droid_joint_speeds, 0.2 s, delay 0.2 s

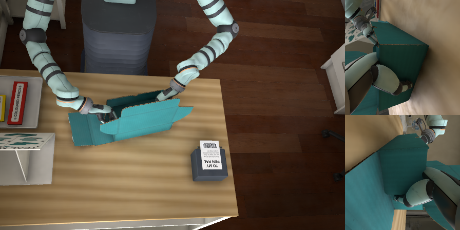R joints 41 25 -29 79 100 -56 -83, 571 -36 24, 56 36 -74, -24 93 27, 0, tips 13 33 104, 18 41 105, 3 45 105. L joints 30 51 -35 111 61 -55 -28, 509 180 23, 55 14 -82, -19 98 4, 7, tips 14 -27 104, 21 -47 104, 3 -46 104. Torso joints 208. Base. Camera 1066 -64 1221, -40 21 -89, 7 98 19

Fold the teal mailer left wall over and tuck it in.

[0.00, 0.00, 0.00, 0.00, 0.00, 0.00, 0.00, 1.00, 0.000, 0.000, 0.000, 0.000, 0.000, 0.000, 0.000, 0.000, 0.000, 0.00, 0.00, 0.00, 0.00, 0.00, 0.00, 0.00, 1.00, 0.001, -0.006, -0.005, -0.004, 0.006, -0.003, -0.002, 0.002, -0.003, 0.000, 0.000, 0.000, 0.00]
